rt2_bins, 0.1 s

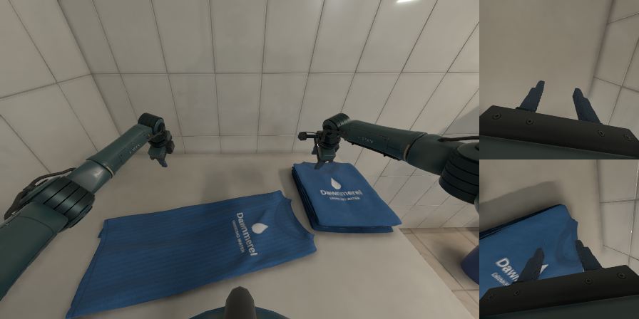R 686 -313 932, 40 -9 -91, 91 -6 41, 60. L 702 308 928, 39 14 -91, 92 -7 39, 55. Base. Head 0 36. Camera 117 0 1347, 81 0 -59, 0 -100 0

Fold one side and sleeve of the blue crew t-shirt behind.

0 118 137 128 130 129 124 101 126 124 128 128 132 124 103 128 128 128 128 128
